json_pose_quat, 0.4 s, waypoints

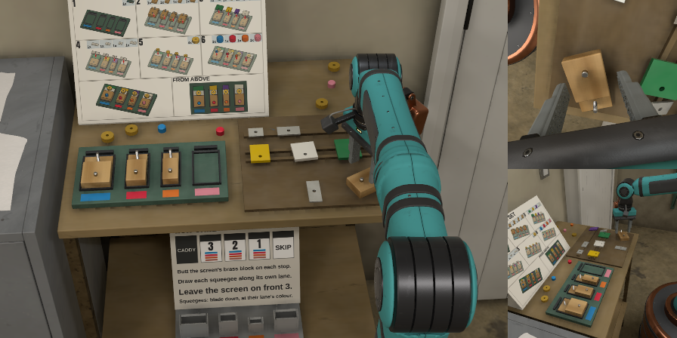R 467 -161 57, 0 0 -100, 99 16 0, 57. Camera -591 485 1211, 68 -26 -69, -37 -93 -1
{"arm": {"position": [0.467, -0.161, 0.057], "rotation": [0.000, -0.647, -0.763, -0.003], "gripper": 0.057}}

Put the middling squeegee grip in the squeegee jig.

{"arm": {"position": [0.462, -0.170, 0.028], "rotation": [-0.001, -0.645, -0.764, 0.000]}}
